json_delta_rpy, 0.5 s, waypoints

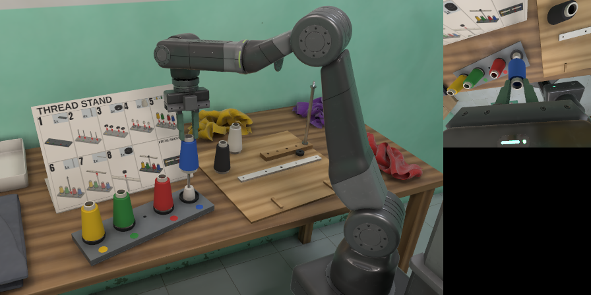R 474 291 229, -17 2 -99, -9 -100 0, 26. Base. Camera -488 649 777, 78 -37 -50, -41 -91 3

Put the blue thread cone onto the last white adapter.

{"arm": {"position": {"x": 0.8, "y": -0.3, "z": -37.7}, "rotation": {"roll": 0.1, "pitch": 0.0, "yaw": 0.0}, "grip": 0.18}}
